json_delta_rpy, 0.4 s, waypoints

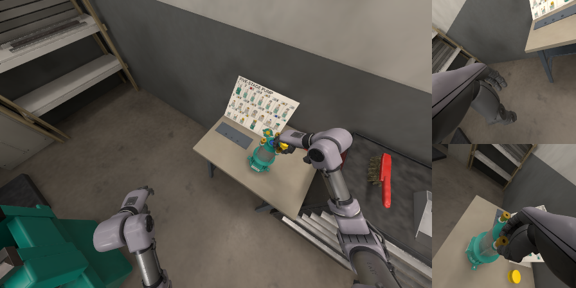R 480 -343 1053, 0 0 -100, 85 53 0, 16, tips 13 33 123, 22 64 125, 5 64 125, -11 40 61, -27 38 55. L 346 262 984, -1 6 -100, -100 2 1, 60, tips 15 -10 125, 24 -84 126, 5 -84 125, -14 -85 122, -36 -84 109. Base. Camera 225 -9 1643, 48 -7 -87, -14 -99 0

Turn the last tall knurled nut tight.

{"right": {"position": {"x": 1.0, "y": 0.6, "z": 0.0}, "rotation": {"roll": 0.1, "pitch": 0.0, "yaw": -10.0}, "grip": 0.02, "thumb": {"thumb_x": 8.3, "thumb_y": 35.9, "thumb_z": -18.0}, "index": {"index_x": -1.9, "index_y": -17.6, "index_z": -6.7}, "middle": {"middle_x": 0.0, "middle_y": -19.0, "middle_z": -8.9}, "ring": {"ring_x": 0.0, "ring_y": 1.0, "ring_z": -3.7}, "little": {"little_x": 0.0, "little_y": 1.0, "little_z": -2.6}}, "left": {"position": {"x": 0.4, "y": -0.1, "z": 0.0}, "thumb": {"thumb_x": 0.0, "thumb_y": 0.3, "thumb_z": 0.0}, "index": {"index_x": -0.3, "index_y": -0.2, "index_z": 0.0}, "ring": {"ring_x": -0.3, "ring_y": 0.2, "ring_z": 0.0}, "little": {"little_x": 0.4, "little_y": -0.1, "little_z": 0.0}}, "base": {"forward": -0.1, "left": 0.0, "turn_left": 0.0}}
